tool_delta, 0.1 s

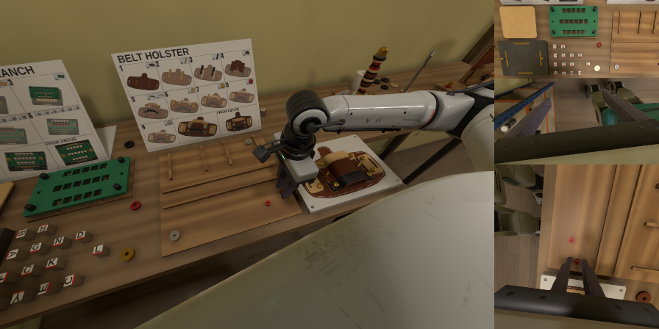R 102 454 267, 0 100 0, -31 0 95, 26. L -378 160 0, 0 100 0, 90 0 43, 128. Base. Head -25 52. Camera 474, 0 79 62, 100 0 0

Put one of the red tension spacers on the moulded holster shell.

R500501505500500500500 B500500500 E501500
